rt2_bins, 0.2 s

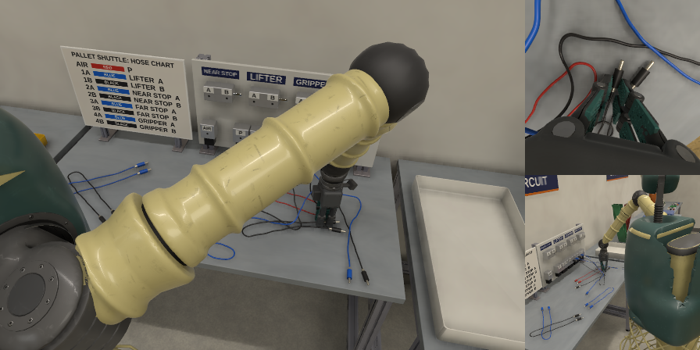R 783 -254 802, 0 0 -100, -78 -62 -1, 13. Base. Camera 3 -553 1665, 63 43 -65, 59 -81 3

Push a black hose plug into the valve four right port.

0 128 128 128 128 128 128 255 128 128 128
